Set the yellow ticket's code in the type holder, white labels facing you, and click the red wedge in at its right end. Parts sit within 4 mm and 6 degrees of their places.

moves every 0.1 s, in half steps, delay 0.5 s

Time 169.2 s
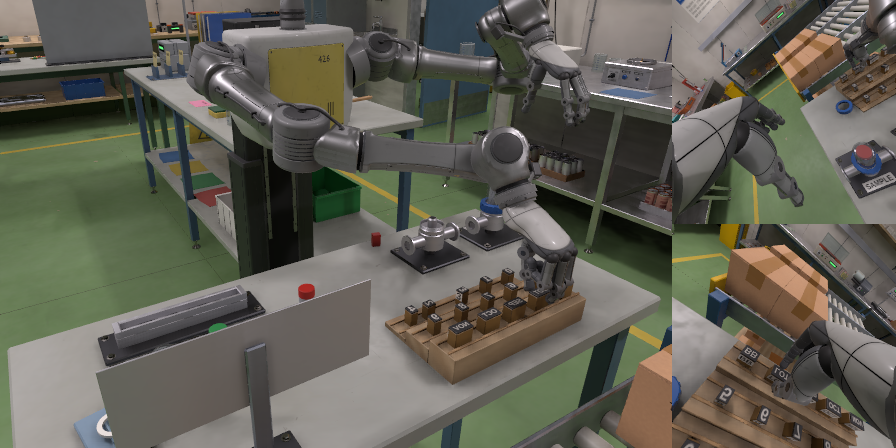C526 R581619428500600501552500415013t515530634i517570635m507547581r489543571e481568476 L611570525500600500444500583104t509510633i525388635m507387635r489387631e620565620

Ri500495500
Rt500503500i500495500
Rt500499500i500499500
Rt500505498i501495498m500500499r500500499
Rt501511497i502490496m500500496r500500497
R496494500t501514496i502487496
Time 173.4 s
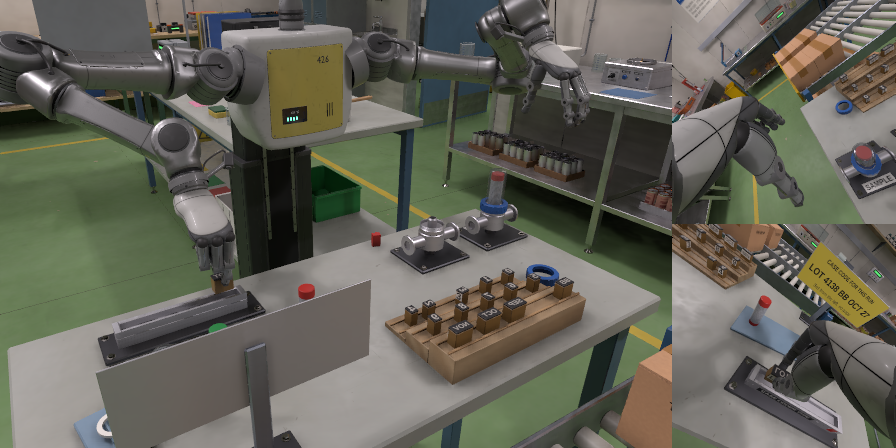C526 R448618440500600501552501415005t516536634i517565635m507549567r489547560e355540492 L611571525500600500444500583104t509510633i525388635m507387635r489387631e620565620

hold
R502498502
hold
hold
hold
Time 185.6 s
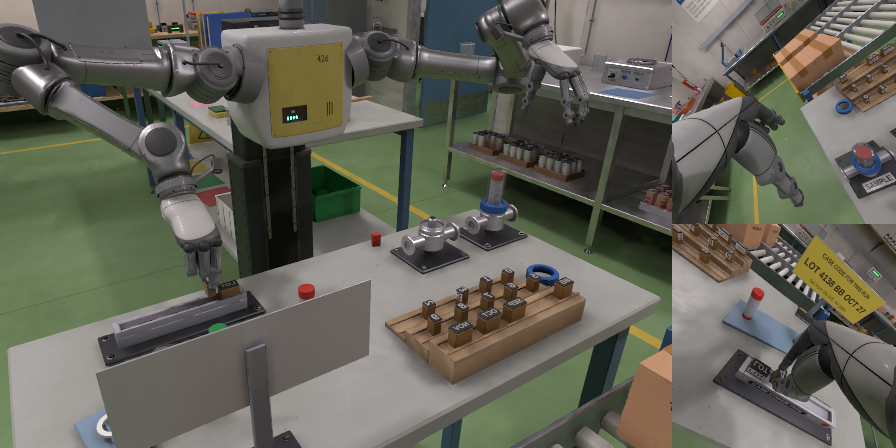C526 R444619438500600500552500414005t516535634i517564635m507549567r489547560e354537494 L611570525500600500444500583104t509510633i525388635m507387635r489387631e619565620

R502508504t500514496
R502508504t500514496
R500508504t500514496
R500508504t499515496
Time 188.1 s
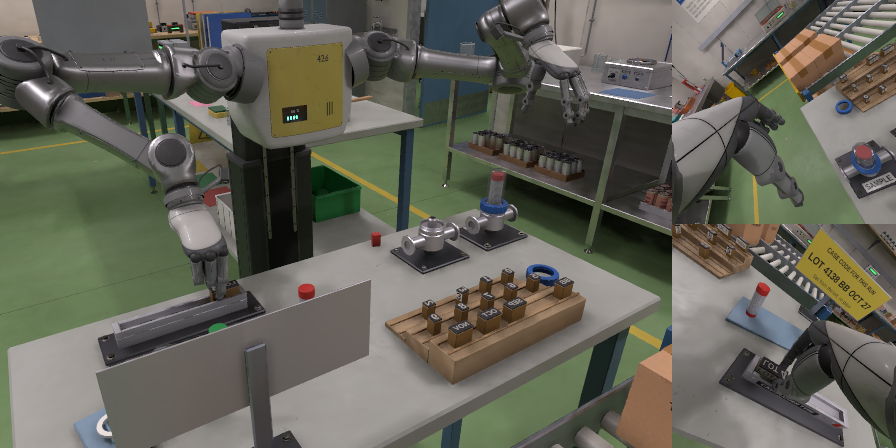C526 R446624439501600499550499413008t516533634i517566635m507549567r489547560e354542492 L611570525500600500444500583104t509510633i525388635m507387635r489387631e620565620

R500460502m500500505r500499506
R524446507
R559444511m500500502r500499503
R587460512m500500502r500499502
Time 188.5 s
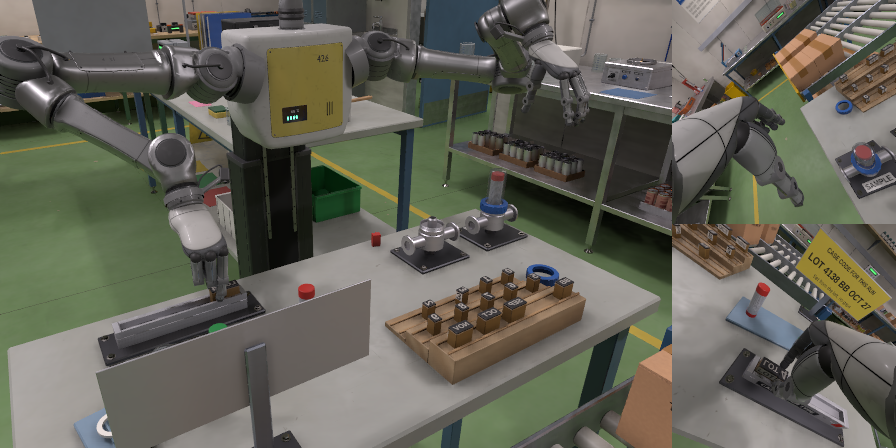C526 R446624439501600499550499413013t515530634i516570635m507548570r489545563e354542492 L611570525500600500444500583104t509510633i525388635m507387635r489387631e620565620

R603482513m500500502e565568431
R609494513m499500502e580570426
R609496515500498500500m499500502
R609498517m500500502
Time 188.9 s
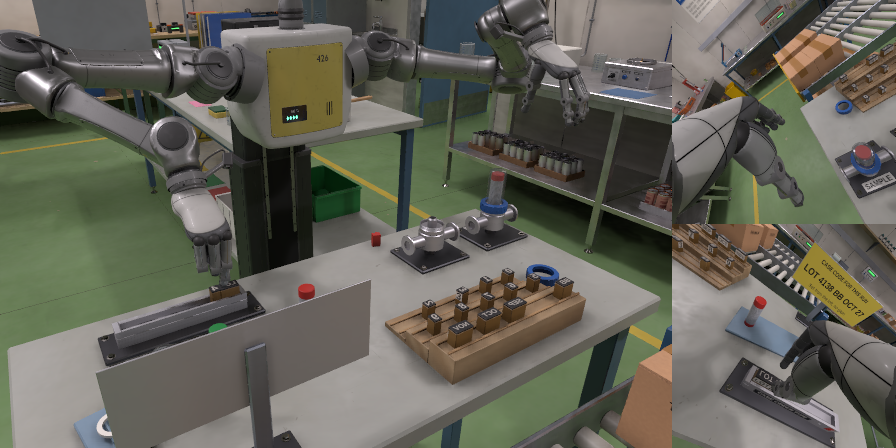C526 R449615439501600499550499413012t515530634i516571635m507547576r489544570e355539492 L611570525500600500444500583104t509510633i525388635m507387635r489387631e619565620

R607498517
R609498517m500500501
R609498515
R607498515500498500500e615530468
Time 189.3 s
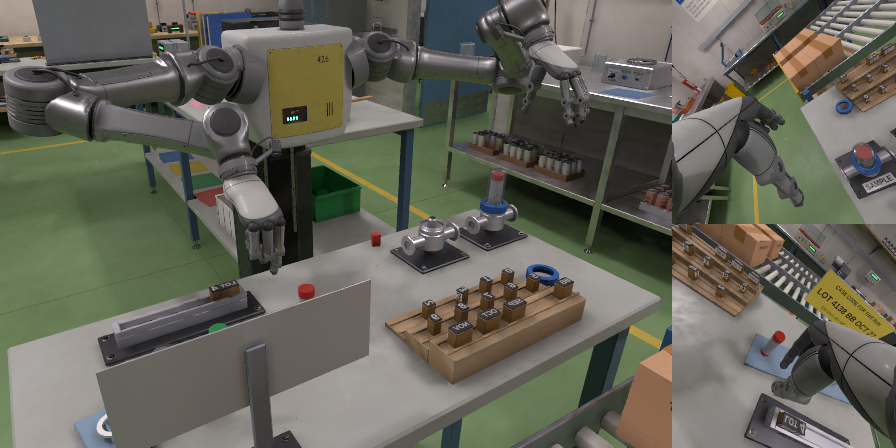C526 R472612441501600500550499413012t515531634i516571635m507547578r489543571e367551479 L611570525500600500444500583104t509510633i525388635m507387635r489387631e620565620

R607498515e613518474
R607498517
R607498517
R607496515
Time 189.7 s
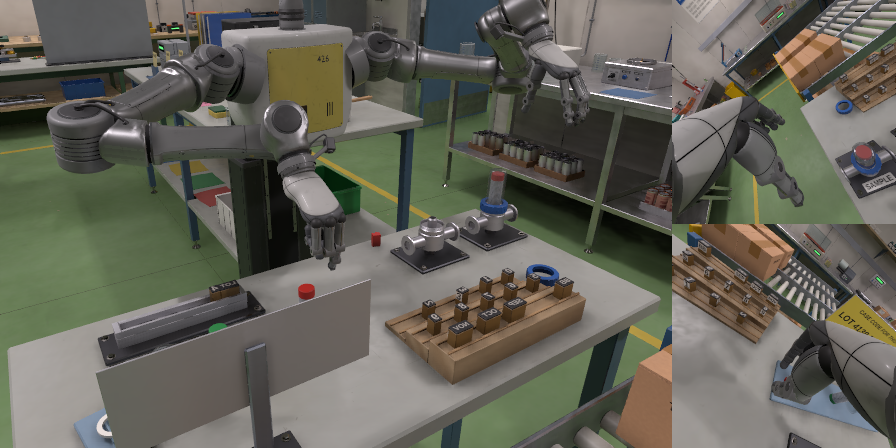C526 R496612444501600500550500414012t515531634i516571635m507547580r489543571e390564466 L611570525500600500444500583104t509510633i525388635m507387635r489387631e620565620

R607498515498498500500
R605498513e611502510
R605498513e607498517
R605502513e603500523
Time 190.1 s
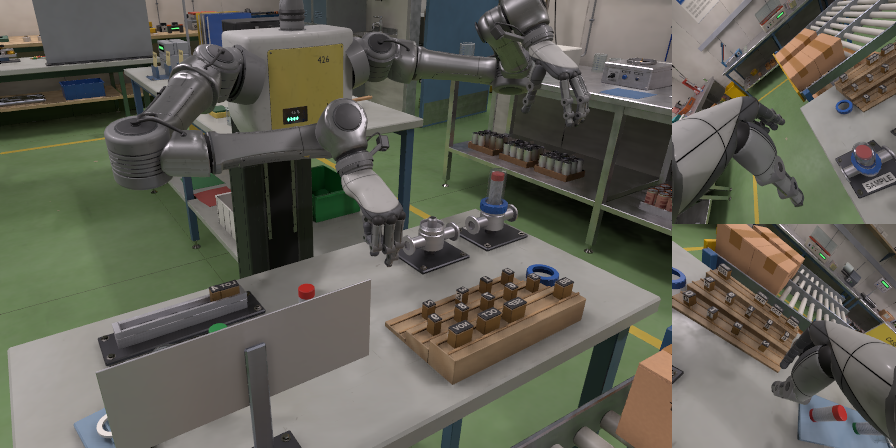C526 R521612447500600501551500414012t515531634i516571635m507547580r489543571e415569460 L611570525500600500444500583104t509510633i525388635m507387635r489387631e620565620

R601508513e600502529
R579522510
R550538505
R522540501
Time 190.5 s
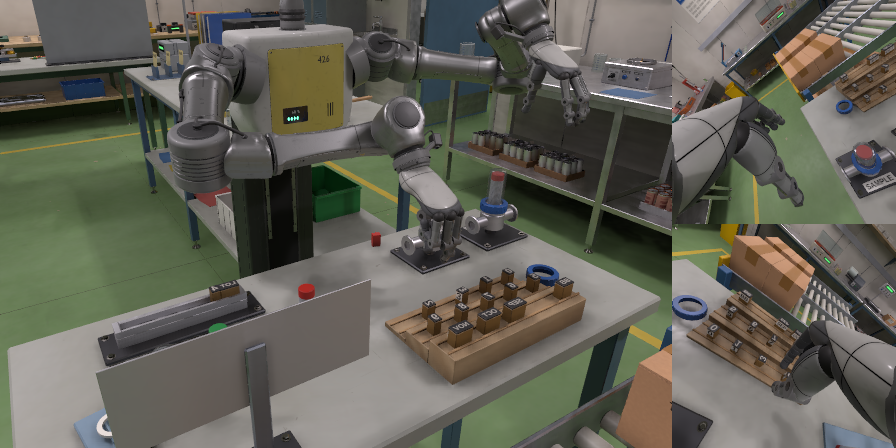C526 R542612450499600500552501415012t515531634i516571635m507547580r489543571e440571461 L611570525500600500444500583104t509510633i525388635m507387635r489387631e620565620

R504532500
R496520498500498498500
hold
hold
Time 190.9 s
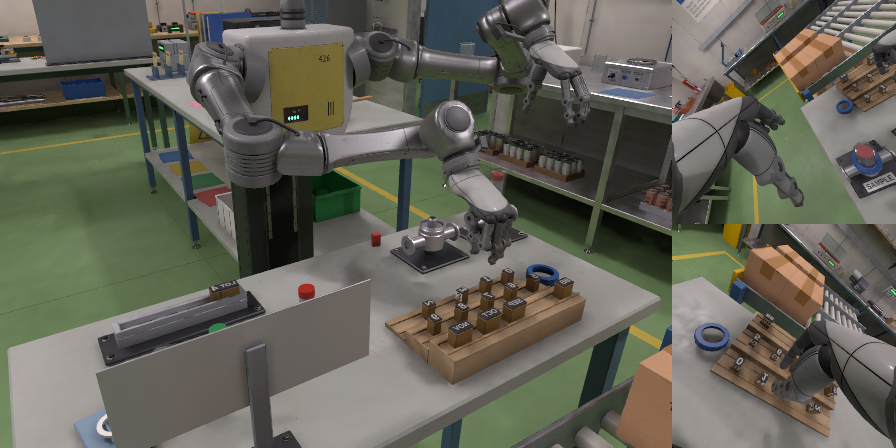C526 R565616453499600500552501415012t515531634i516571635m507547580r489543571e461571466 L612571525500600500444500583104t509510633i525388635m507387635r489387631e620565620

R496498500
hold
hold
hold
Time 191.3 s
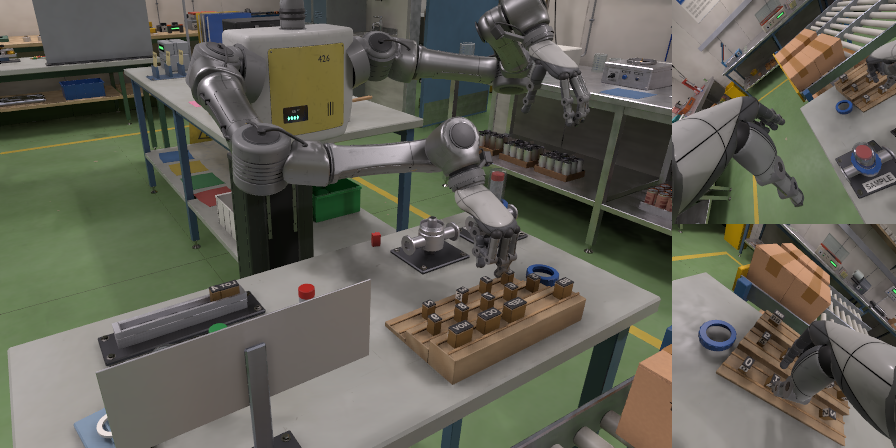C526 R567621453500600500552500415012t515531634i516571635m507547580r489543571e464575469 L611570525500600500444500583104t509510633i525388635m507387635r489387631e620565620

R494498498
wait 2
R496508500
R496520500
R496524502500502500500
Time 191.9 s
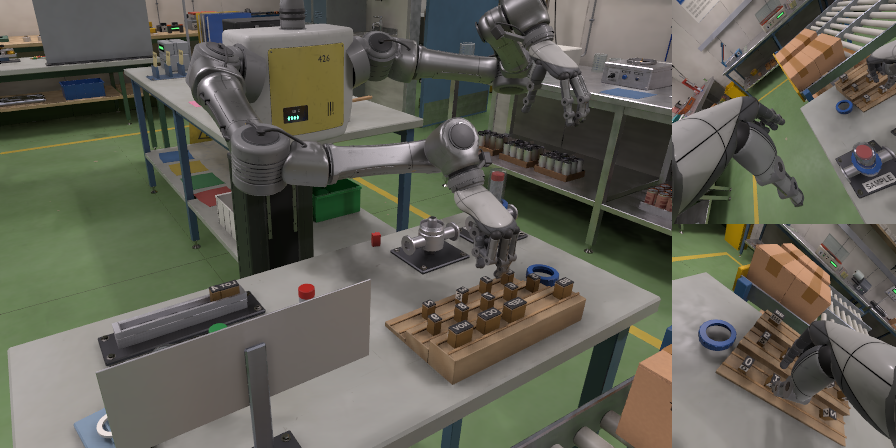C526 R567622453500600500553500415012t515531634i516571635m507547580r489543571e464575469 L611570525500600500444500583104t509510633i525388635m507387635r489387631e620565620

R496520502
R496516502
R496510502
hold
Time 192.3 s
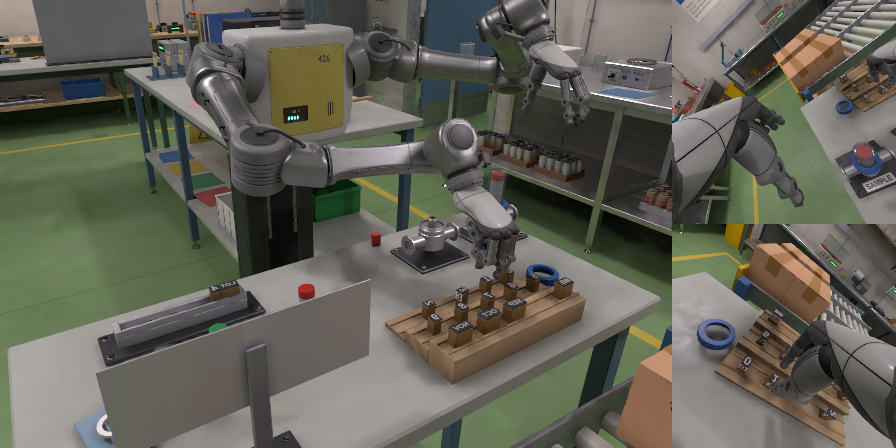C526 R567622452500600500553500415012t515531634i516571635m507547580r489543571e463576468 L611570525500600500444500583104t509510633i525388635m507387635r489387631e620565620

hold
R498498500
hold
hold
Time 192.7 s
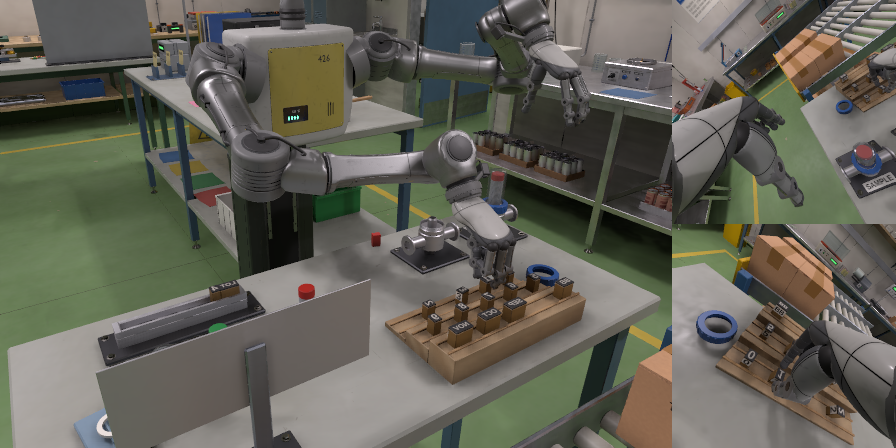C526 R566628452499600500552500415012t515531634i516571635m507547580r489543571e463579469 L611570525500600500444500583104t509510633i525388635m507387635r489387631e620565620

hold
Rt500503500i500496500
Rt501505500i500495500
hold
Rt501504500i501495500
Rt500500499i500498500
Rt500505498i501494498m500500499r500500499
Rt501511497i502489496m500500497r500500497
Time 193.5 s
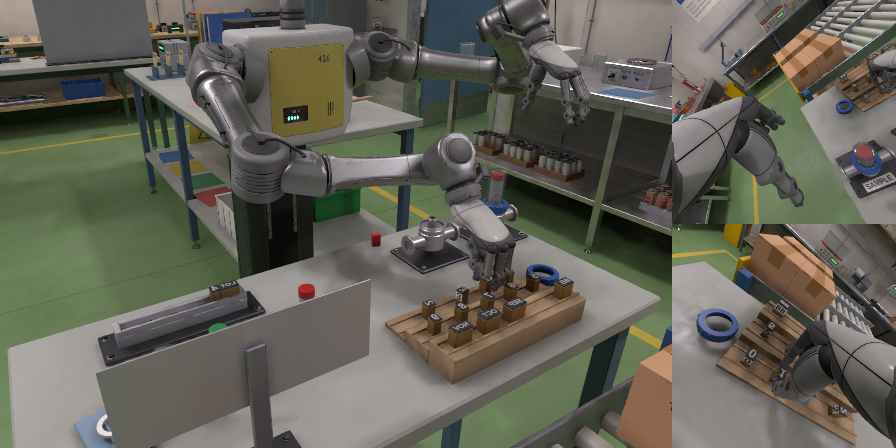C526 R566628452500600500552500415012t515531634i516571635m507547580r489543571e463579469 L611570525500600500444500583104t509510633i525388635m507387635r489387631e620565620

Rt501514496i502486495
R496486502t501514496m500500496r500500497
R496466502t501514496m500500497r500500497e504476494
R492442500t501514496m500500497r500500497
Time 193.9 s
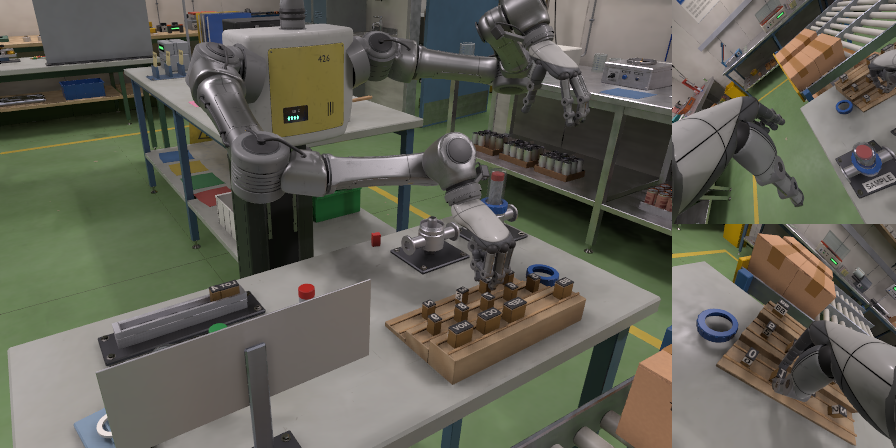C526 R566628452500600500552500415006t516534634i517566636m507547580r489543571e463579469 L611570525500600500444500583104t509510633i525388635m507387635r489387631e620565620

R484420497t501513496m500500497r500500497
R462420494t501513496m500500497r500501497
R431440491t501513496m500500497r500501497
R407462487t501513496m500500497r500501497
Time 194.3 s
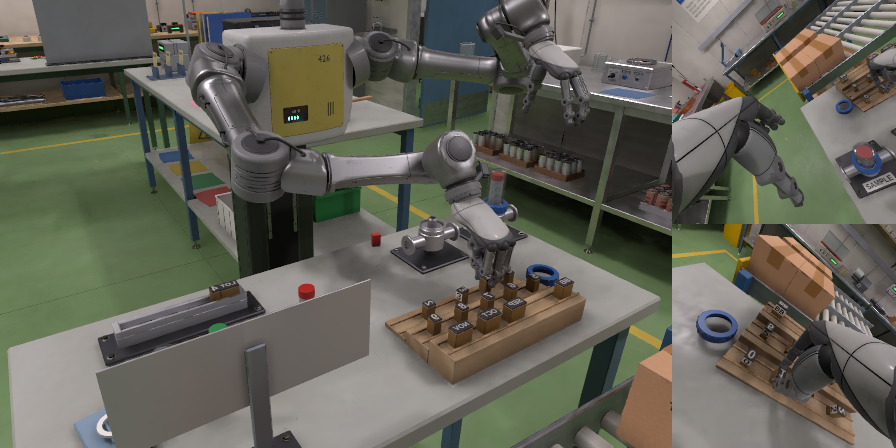C526 R566626452500600500552500415004t516535634i517565635m507547576r489543568e463579469 L611571525500600500444500583104t509510633i525388635m507387635r489387631e620565620

R395484485t501513496m500500497e407492475
R393498485t501513496m500500497r500501498e403496481
R395500485t501513496m500501498e401498487
R395500485t501513496m500501498r500501499e400500493
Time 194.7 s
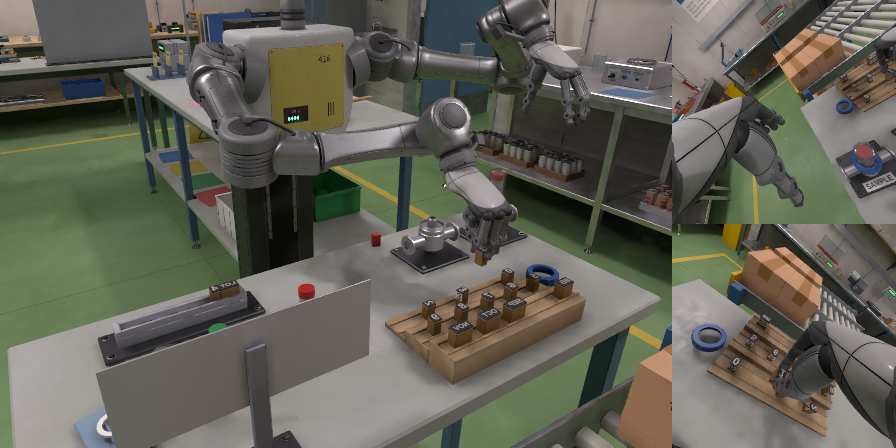C526 R561611452500600500552500415004t516536634i517565635m507547573r489544564e459571466 L611571525500600500444500583104t509510633i525388635m507387635r489387631e620565620

R393502485t501513496r500502499e400498499
R391502485t501513496e394488503
R391502485t501513496
R393500485t501513496
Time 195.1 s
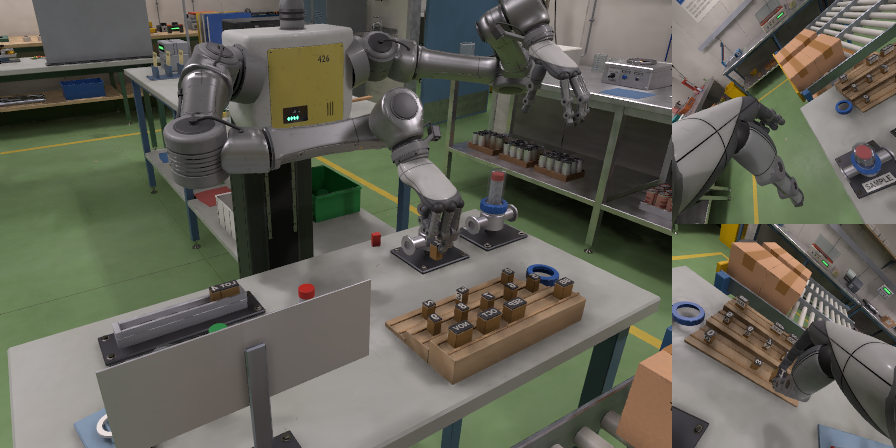C526 R539608448500600499552499415004t516536634i517565635m507547569r489545561e439569460 L611570525500600500444500583104t509510633i525388635m507387635r489387631e620565620

R395500485t501513496
R395500485t501513496
R395498485t501513496
R395498485t501513496
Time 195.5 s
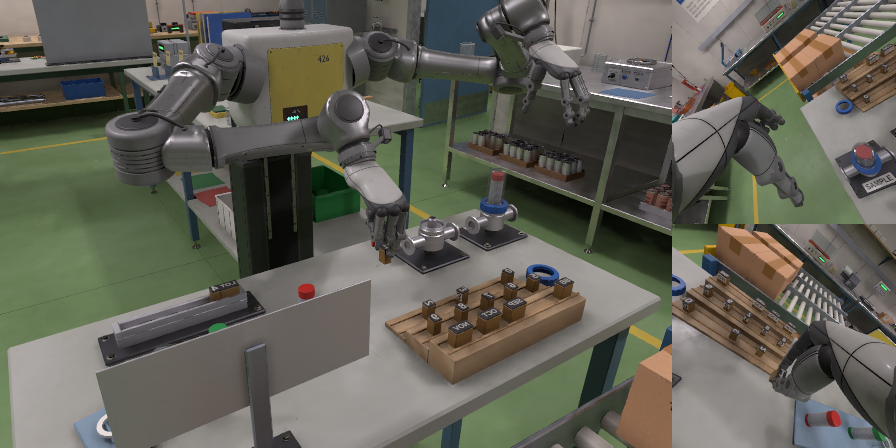C526 R516608445500600499552499415005t516536634i517565635m507548568r489547560e416567460 L611571525500600500444500583104t509510633i525388635m507387635r489387631e620565620

R397500487t501513496e404452549
R397500487t501513496e413444552 Le500498496
R397500487t501513496e421440556
R397500487t501513496 Le500506494
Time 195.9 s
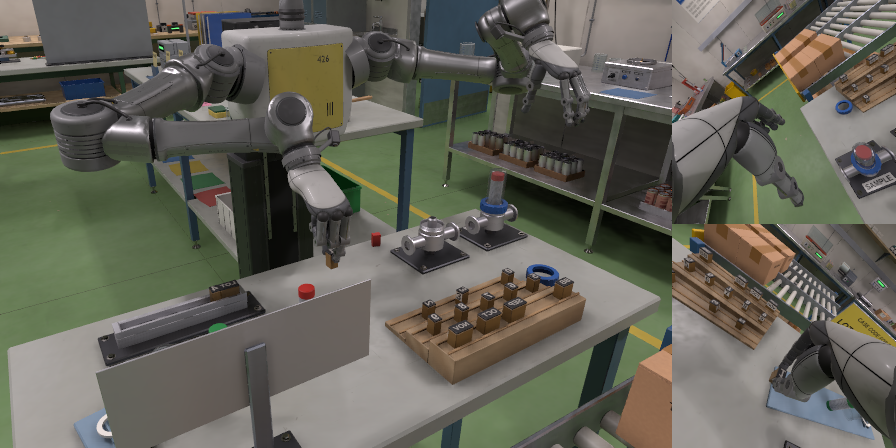C526 R493608442500600500552500415005t516536634i517565635m507548568r489547560e392563465 L611570525500600500444500583104t509510633i525388635m507387635r489387631e620565620

R397496485t501513496
R399504487t501513496
R401510489t501513496
R424526494t501513496
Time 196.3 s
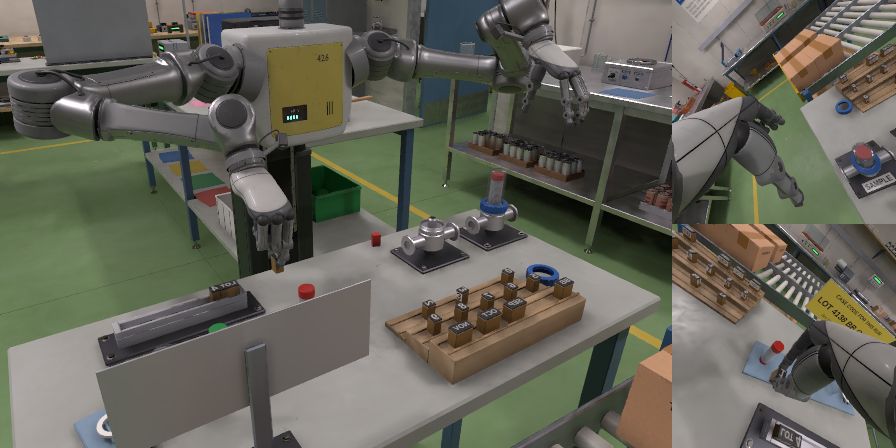C526 R470608439500600500552500415005t516536634i517565635m507548568r489547560e371552476 L611571525500600500444500583104t509510633i525388635m507387635r489387631e620564620

R458542500t501513496
R484544503500502500500t501513496
R498534504t501513496
R504518504t501513496
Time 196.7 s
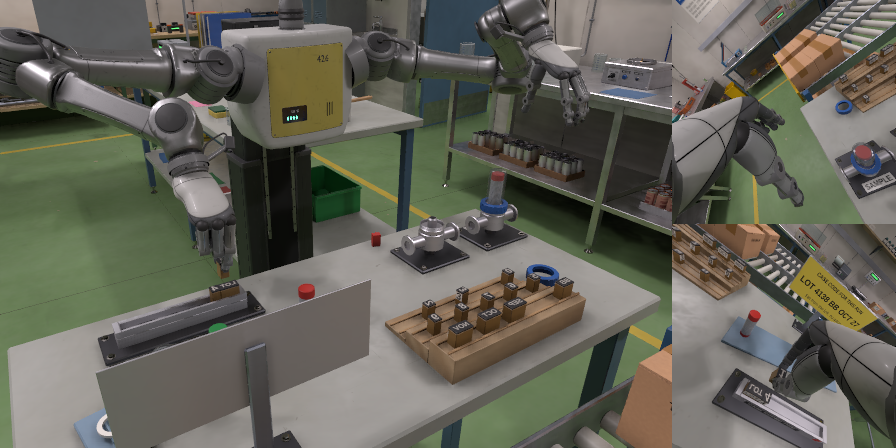C526 R448609436500600500552500415005t516536634i517565635m507548568r489547560e356537491 L611570525500600500444500583104t509510633i525388635m507387635r489387631e619565620

Rt501513496
R500498504t501513496
Rt501513496
Rt501513496
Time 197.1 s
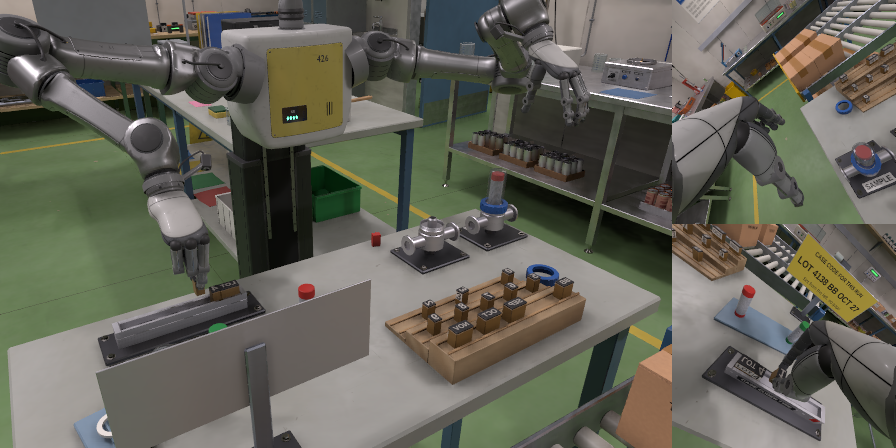C526 R439616435500600500552500414005t516536634i517565635m507548568r489547560e353533496 L611570525500600500444500583104t509510633i525388635m507387635r489387631e619565620

Rt501513496
Rt501513496
R502498504t501513496
R504498504t501513496
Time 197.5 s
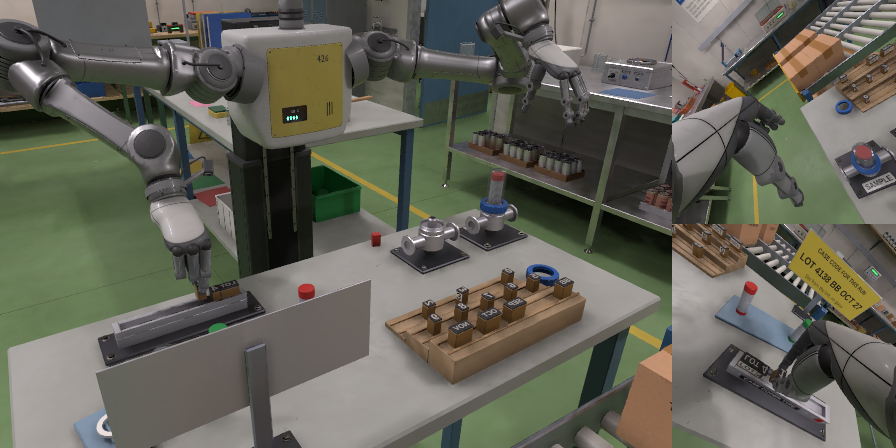C526 R440619436500600500551500414005t516536634i517565635m507548568r489547560e353535495 L611570525500600500444500583104t509510633i525388635m507387635r489387631e620565620

Rt501513496
Rt501513496
Rt501513496
Rt501513496
R500502504500502498500t501513496
R502506504t501513496
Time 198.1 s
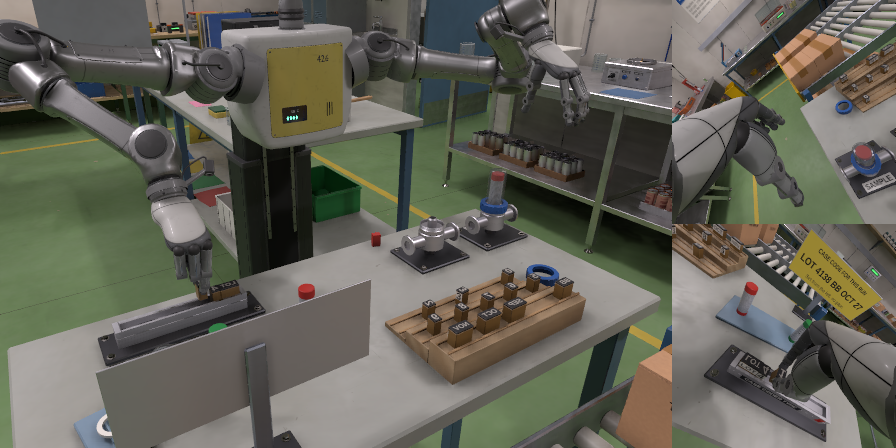C526 R440619436500600500551500414005t516536634i517565635m507548568r489547560e353535495 L611570525500600500444500583104t509510633i525388635m507387635r489387631e619565620

R504506504500502500500t501513496
R502506504t501513496
R502508504t501513496
R500510504t501513496
R500510504t501513496
R502508504t501513496
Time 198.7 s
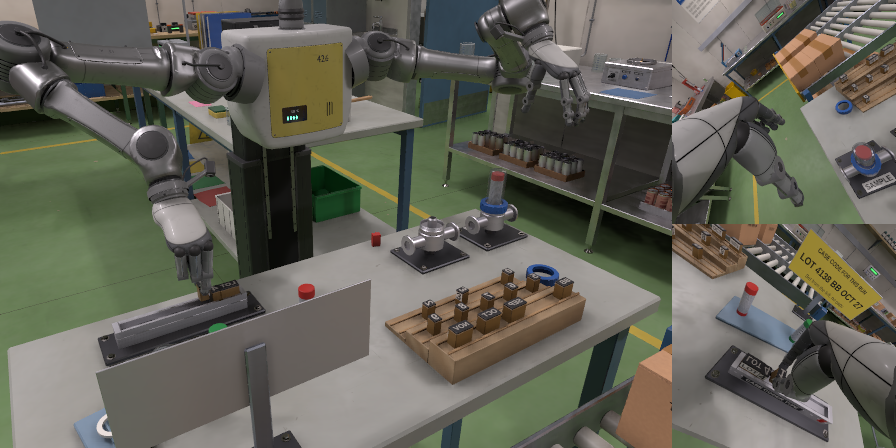C526 R441620436501600500551500414005t516536634i517565635m507548568r489547560e353536495 L611570525500600500444500583104t509510633i525388635m507387635r489387631e619565620

R504504504t501513496
R504502506t501513496
Rt501513496
R502500504t501513496
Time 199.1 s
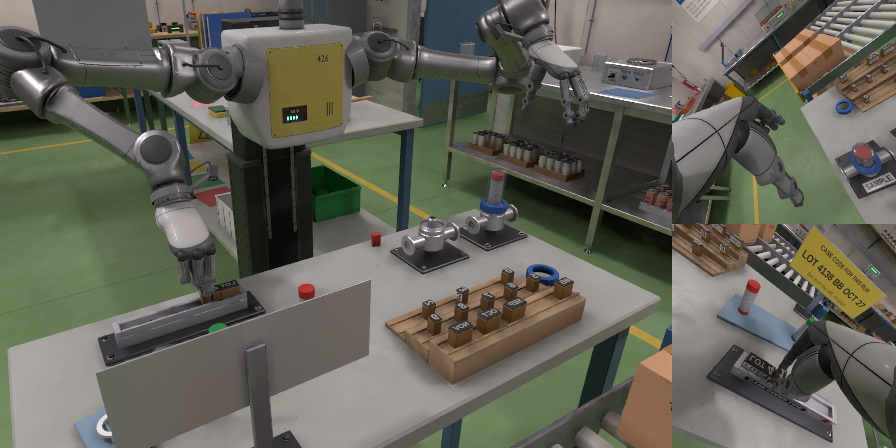C526 R441622436501600500550500413005t516536634i517565635m507548568r489547560e353538494 L611570525500600500444500583104t509510633i525388635m507387635r489387631e619565620

Rt501513496
Rt501513496
Rt501513496
Rt501513496
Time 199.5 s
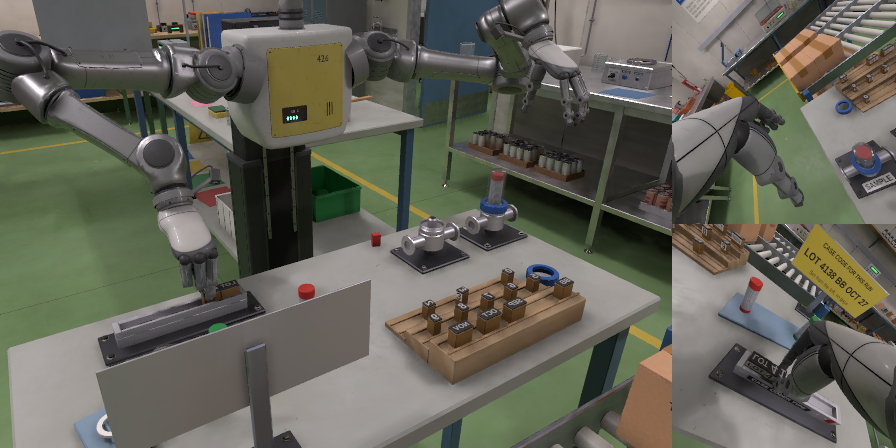C526 R442624437500600500550500413005t516536634i517565635m507548568r489547560e353539493 L611570525500600500444500583104t509510633i525388635m507387635r489387631e619565620

Rt501510497i502490497
Rt500503499i500497499
Rt500499500i500501500
hold
Rt500499500i500501500
hold
Rt500497500i500503500
hold
Rm500500501r500499501
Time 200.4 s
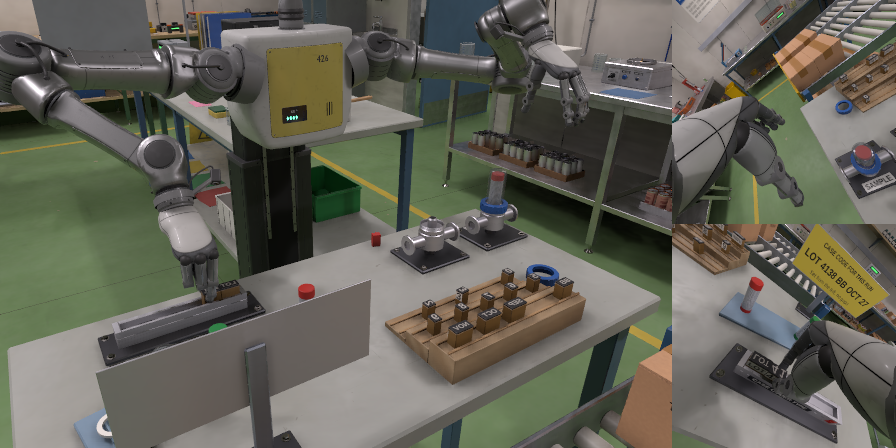C526 R442624437500600500550500413007t516534634i517566635m507548568r489547560e353540493 L611570525500600500444500583104t509510633i525388635m507387635r489387631e619565620

Ri500502500m500499505r500498505
R498494502r500497507
R498476502t500499500m500499508r500497507
R504454502500496500500m500500505r500499506
R522440505500484500500i499500500m500501504r500500504
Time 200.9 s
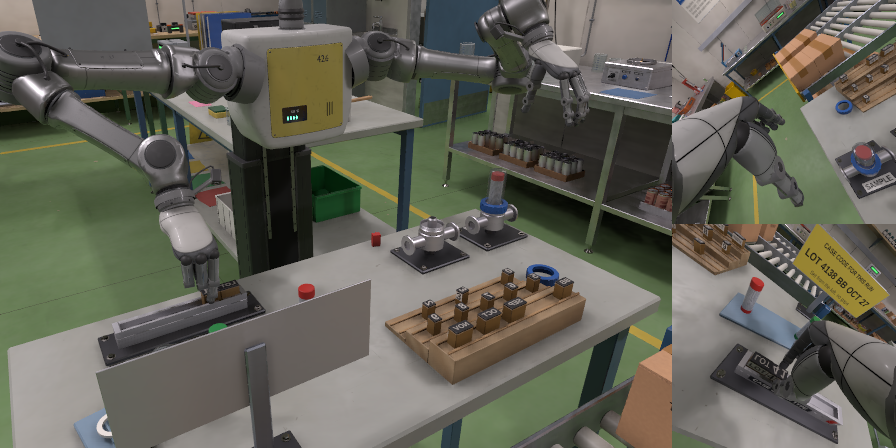C526 R442624437501600500550500413011t515532634i517569635m507548568r489547560e354540493 L611570525500600500444500583104t509510633i525388635m507387635r489387631e619565620

R542436506500474500500m500500502r500500503
R564454507500468500500m500500502
R581476508500464500500m500500502
R584492506500462500500m500500502e541544448
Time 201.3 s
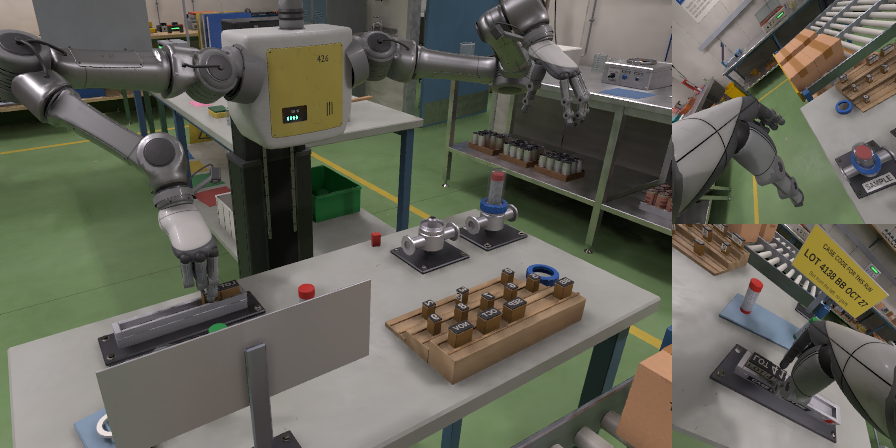C526 R442622437501600500550500413012t515531634i517571635m507547573r489544567e353538494 L611570525500600500444500583104t509510633i525388635m507387635r489387631e619565620

R584496506500464500500m499500502
R585496510498464498500
R585498510498464498500
R585498510500464500500m500500501
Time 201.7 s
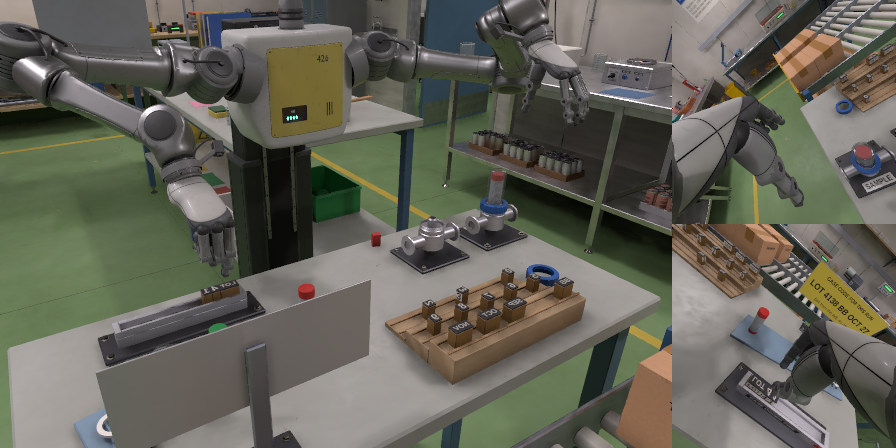C526 R451610438501600500564500424013t515530634i516571635m507547577r489543571e355536492 L611570525500600500444500583104t509510633i525388635m507387635r489387631e619565620

R586496508500464500500
R586496508500464498500
R585498510500464498500
R583498510498464500500
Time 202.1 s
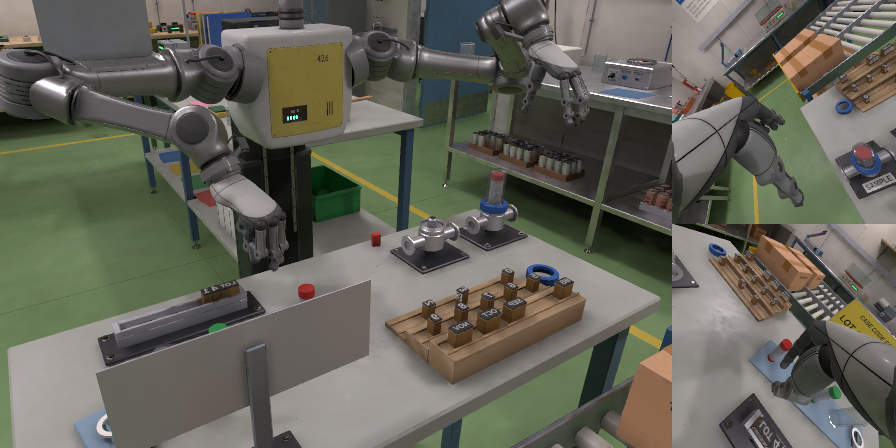C526 R470609438500600500583500445012t515530634i516571635m507547579r489543571e365546481 L611570525500600500444500583104t509510633i525388635m507387635r489387631e619565620

R584498508498464500500
R584496508500464498500
R584496508500464498500e593514473
R584496508498464500500e601512477
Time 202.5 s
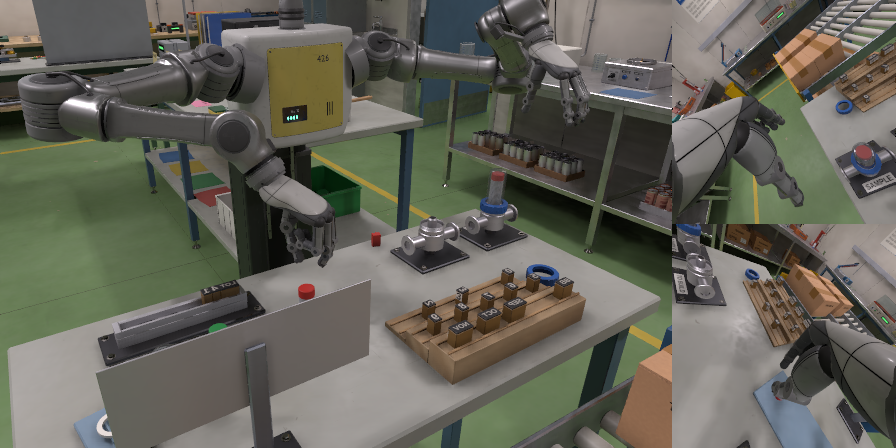C526 R489609440500600501595500470012t515530634i516571635m507547580r489543571e380553470 L611570525500600500444500583104t509510633i525388635m507387635r489387631e619565620

R584498508498464500500e603514483
R585498510500464498500e606512489
R584498508500464498500
R583498508498464500500
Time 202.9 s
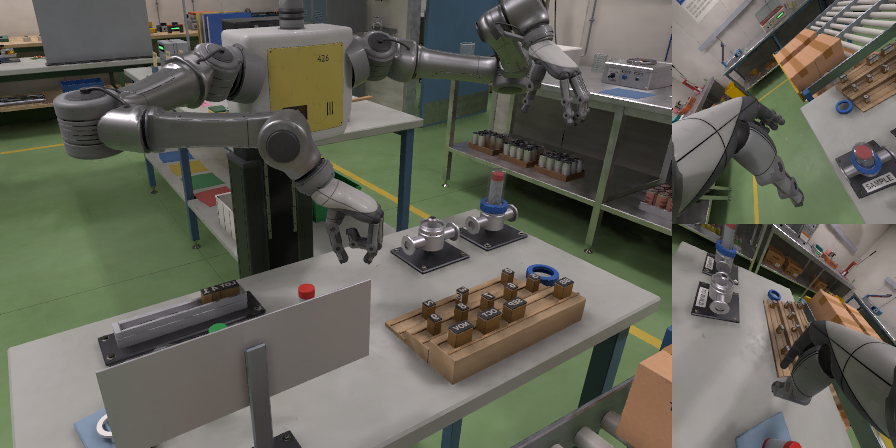C526 R508609441500600501600500498012t515530634i516571635m507547580r489543571e398558463 L611570525500600500444500583104t509510633i525388635m507387635r489387631e619565620

R583500508498464500500
R581508508498466498500
R572520506498468498500
R550538505498474500500
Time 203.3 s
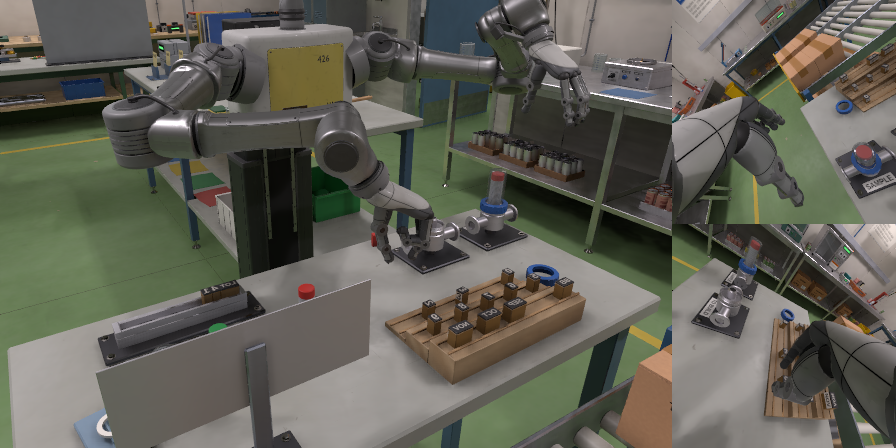C526 R528609443500600501597500526012t515530634i516571635m507547580r489543571e420560459 L611570525500600500444500583104t509510633i525388635m507387635r489387631e620565620

R526550505498482500500
R506542502
R496526500
R496512500
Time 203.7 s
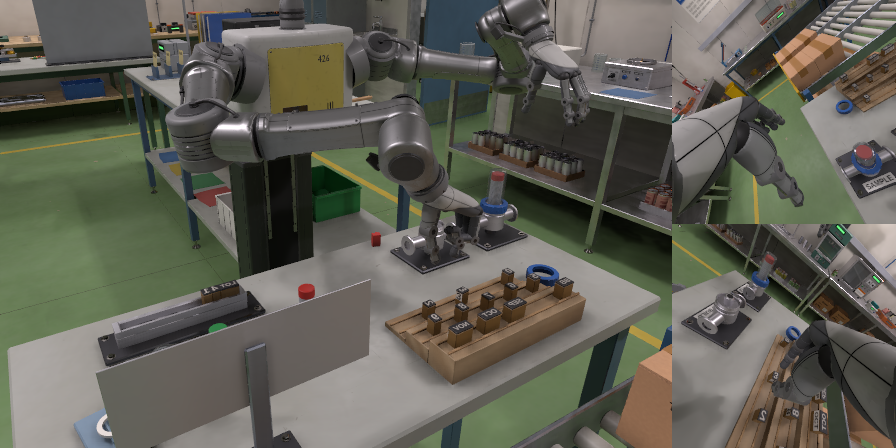C526 R544610444500600501587500548012t515530634i516571635m507547580r489543571e445562460 L611570525500600500444500583104t509510633i525388635m507387635r489387631e620565620

hold
hold
hold
hold
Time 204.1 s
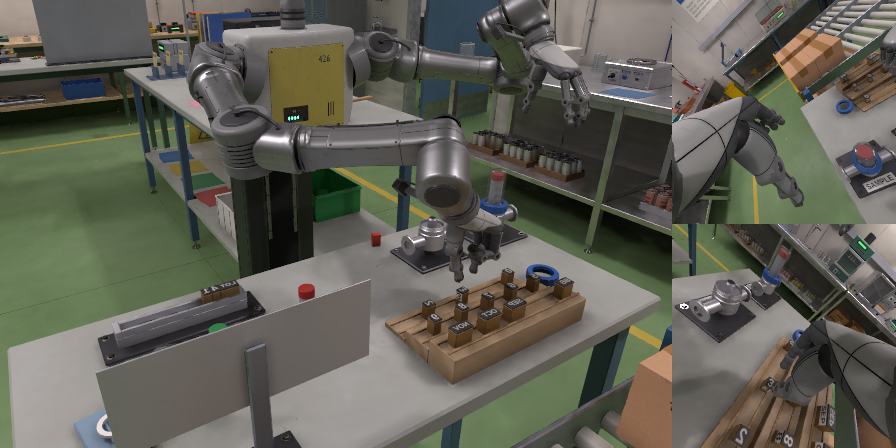C526 R555620444500600500578500563012t515530634i516571635m507547580r489543571e459566465 L611571525500600500444500583104t509510633i525388635m507387635r489387631e620565620

hold
R494498500
R492498500
hold
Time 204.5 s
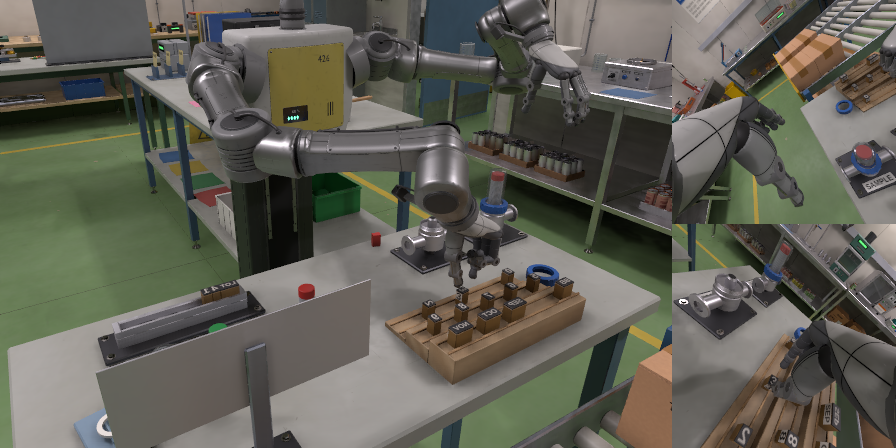C526 R555621444500600500578500563012t515530634i516571635m507547580r489543571e459567465 L611570525500600500444500583104t509510633i525388635m507387635r489387631e619565620

hold
hold
R496510502
R496522502
